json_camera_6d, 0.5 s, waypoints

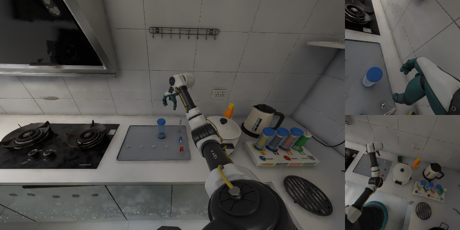R -17 -58 801, -2 81 58, -74 -40 54, 62, tips 15 9 124, 24 86 125, 7 85 125, -10 40 66, -21 39 59. Base. Head -45 34. Camera 1465, 2 -81 -58
{"arm": {"position": [-0.017, -0.058, 0.801], "rotation": [-0.672, 0.420, -0.609, -0.740, -0.404, 0.538], "gripper": 0.062, "thumb": [0.015, 0.009, 0.124], "index": [0.024, 0.086, 0.125], "middle": [0.007, 0.085, 0.125], "ring": [-0.010, 0.040, 0.066], "little": [-0.021, 0.039, 0.059]}, "base": [0.000, 0.000, 0.000], "head": [-0.787, 0.591]}

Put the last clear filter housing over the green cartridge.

{"arm": {"position": [-0.076, 0.018, 0.807], "rotation": [-0.706, 0.397, -0.587, -0.708, -0.426, 0.564], "gripper": 0.063, "thumb": [0.015, 0.008, 0.124], "index": [0.024, 0.086, 0.125], "middle": [0.007, 0.086, 0.125], "ring": [-0.010, 0.040, 0.066], "little": [-0.021, 0.039, 0.059]}, "base": [0.000, 0.000, 0.000], "head": [-0.786, 0.592]}
